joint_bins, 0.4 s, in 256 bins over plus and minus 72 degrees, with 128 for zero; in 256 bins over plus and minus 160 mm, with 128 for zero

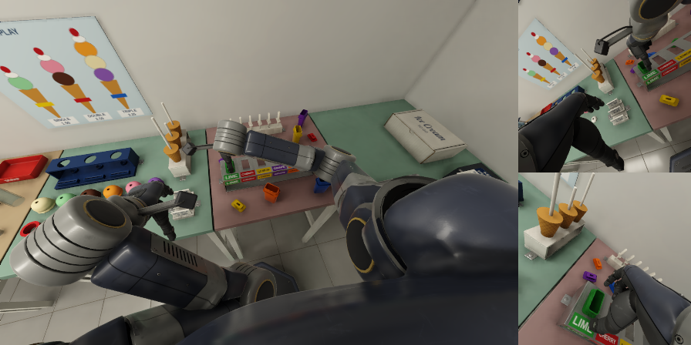R joints 24 59 -73 103 25 -99 67, 504 -67 941, 0 0 -100, 99 -13 0, 47, tips 15 3 125, 16 87 126, 6 43 69, -10 42 59, -22 41 53. L joints -78 50 49 142 -60 -115 -28, 327 118 1025, 0 0 -100, -100 0 0, 96, tips 15 12 123, 21 -106 124, 4 -106 125, -13 -107 122, -28 -104 102. Torso joints 570. Base. Camera 101 -26 1421, 54 -21 -82, -36 -93 0

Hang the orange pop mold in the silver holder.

164 124 122 157 148 141 92 122 128 129 128 128 128 128 128 128 131 128 128 130 129 127 130 128 128 128 128 128 128 128 255 128 128 128 128 128 128 128 128 128 128 128 128 128 128 128 128 128 128 128
